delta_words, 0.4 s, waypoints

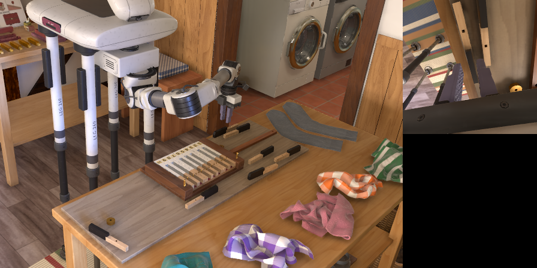R 169 958 1812, 0 100 -1, 70 0 -71, 22. Base. Camera 1043, 3 50 87, 100 -7 0

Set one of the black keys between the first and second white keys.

R down 41 near 1 tipaway 0 B500500500
